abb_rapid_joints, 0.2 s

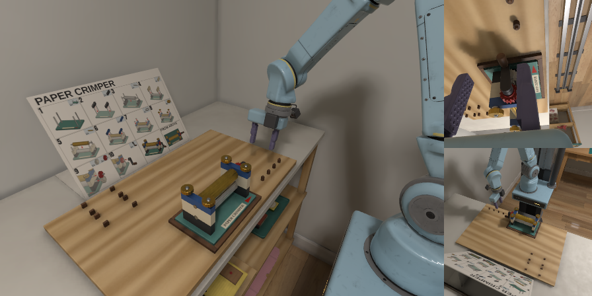R joints 29 19 15 125 -4 46 -124, 434 -73 937, 0 18 -98, -100 -1 -1, 50. Torso joints 477. Camera 207 479 1277, 50 -69 -52, -81 -59 2
MoveAbsJ [28.7,18.6,15.1,125.0,-3.7,46.1,-123.5], vmax, fine, tool0;
g_MoveTo 50.0;
Set_torso [477.0];

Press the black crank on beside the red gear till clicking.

MoveAbsJ [31.1,15.3,15.1,124.2,-5.0,51.6,-127.1], vmax, fine, tool0;
